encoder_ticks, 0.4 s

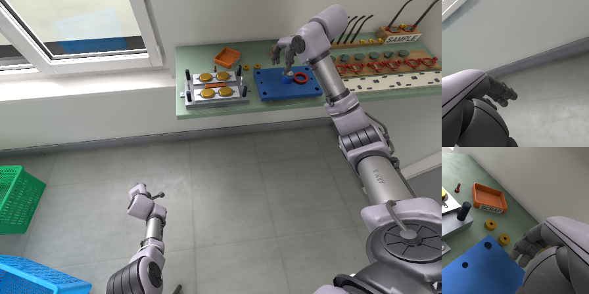R joints 32 52 93 41 -88 17, 547 -587 919, 1 0 -100, 95 -32 1, 50, tips 15 14 125, 23 79 125, 5 79 125, -11 40 66, -27 38 60. L joints 40 -14 4 -62 -16 62, 617 80 479, 0 0 -100, -100 0 0, 96, tips 15 12 123, 26 -105 124, 5 -106 125, -16 -106 122, -40 -102 103. Torso joints 288. Base. Camera 212 -41 1384, 39 -31 -87, -62 -78 0
2411,2640,3102,2513,1050,2246,50,15,14,125,23,79,125,5,79,125,-11,40,66,-27,38,60,2507,1889,2096,1346,1868,2749,96,15,12,123,26,-105,124,5,-106,125,-16,-106,122,-40,-102,103,288,0,0,2048

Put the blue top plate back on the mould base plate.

2344,2696,3106,2487,1080,2382,50,15,15,125,23,80,125,5,80,125,-11,40,66,-27,38,60,2506,1889,2097,1345,1868,2749,96,15,12,123,26,-105,124,5,-106,125,-16,-106,122,-40,-102,103,288,0,0,2048
